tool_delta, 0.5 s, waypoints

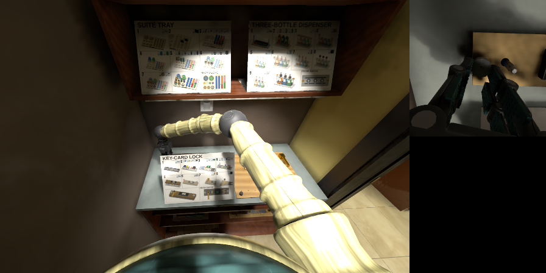R -269 763 658, 0 100 0, 98 0 -21, 26. Base. Camera 841, 0 65 76, 100 0 0

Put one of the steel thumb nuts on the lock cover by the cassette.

R499500512500500500492 B500500500
